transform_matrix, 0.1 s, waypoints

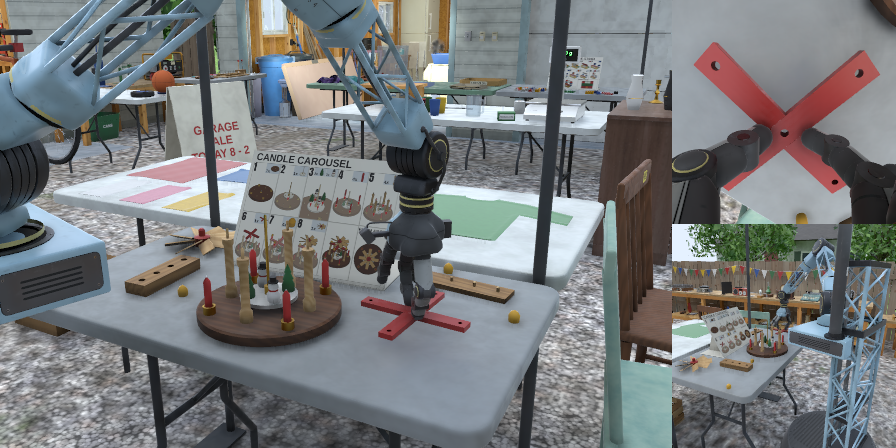R 657 -297 89, 1 1 -100, 54 84 1, 28, tips 0 -24 176, 30 112 167, 0 28 179, -30 112 167. Base. Camera -179 -978 578, 65 69 -30, 72 -69 -1
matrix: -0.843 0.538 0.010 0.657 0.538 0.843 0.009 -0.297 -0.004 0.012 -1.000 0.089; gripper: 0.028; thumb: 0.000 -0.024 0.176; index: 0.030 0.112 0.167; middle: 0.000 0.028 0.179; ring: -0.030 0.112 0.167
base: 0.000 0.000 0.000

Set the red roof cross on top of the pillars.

matrix: -0.848 0.530 0.008 0.646 0.530 0.848 0.018 -0.265 0.002 0.020 -1.000 0.160; gripper: 0.014; thumb: 0.000 0.005 0.162; index: 0.030 0.102 0.174; middle: 0.000 -0.017 0.156; ring: -0.030 0.101 0.174
